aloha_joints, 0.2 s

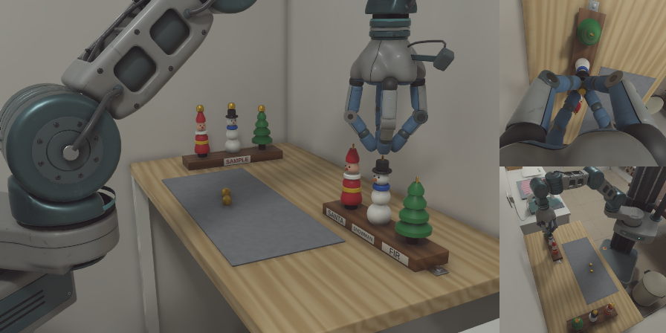R joints 77 -44 41 54 2 85 -142, 504 -430 165, 0 0 -100, -29 96 0, 15, tips 0 -17 157, 16 0 157, 0 17 157, -18 0 157. Torso joints 509. Camera -289 -586 370, 85 43 -30, 44 -90 -2
[1.351, -0.776, 0.719, 0.934, 0.032, 1.491, -2.471, 0.09, 0.000, -0.017, 0.157, 0.016, 0.000, 0.157, 0.000, 0.017, 0.157, -0.018, 0.000, 0.157, 0.509]

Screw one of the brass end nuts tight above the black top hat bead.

[1.350, -0.775, 0.726, 0.936, 0.028, 1.481, -2.468, 0.00, 0.000, -0.012, 0.155, 0.011, 0.000, 0.154, -0.002, 0.010, 0.154, -0.011, 0.000, 0.154, 0.509]
